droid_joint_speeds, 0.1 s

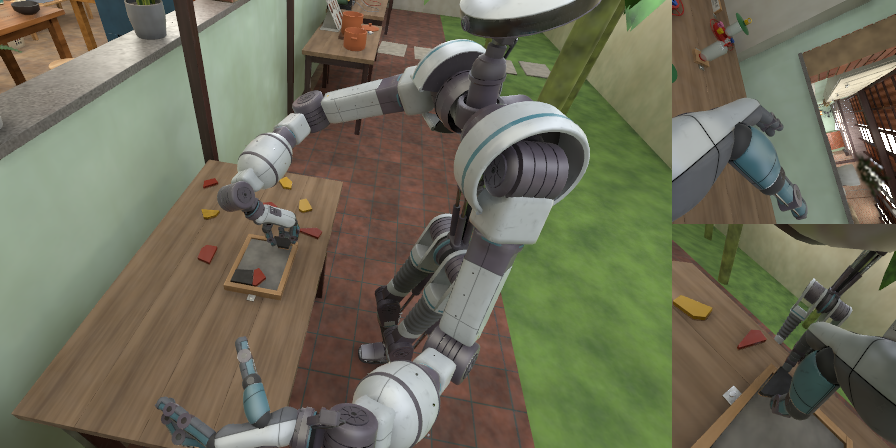R joints 69 33 -85 92 101 -102 -119, 483 -102 66, -9 -1 -100, -100 -2 9, 29, tips 22 22 153, 22 88 155, 9 56 79. L joints 12 15 40 111 76 -62 57, 607 475 347, 59 -80 13, -80 -54 26, 119, tips 21 13 152, 30 -130 154, 6 -130 154. Torso joints 561. Base. Camera 474 748 949, -14 -72 -68, -99 11 9

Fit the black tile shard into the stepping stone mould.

[0.00, -0.01, -0.03, 0.03, -0.08, 0.03, 0.03, 0.89, 0.000, 0.000, 0.000, 0.000, 0.000, 0.000, 0.000, 0.000, 0.000, 0.00, 0.00, 0.00, 0.01, 0.00, 0.00, 0.01, 0.00, 0.000, 0.000, 0.000, 0.000, 0.000, 0.000, 0.000, 0.000, 0.000, 0.000, 0.000, 0.000, 0.00]
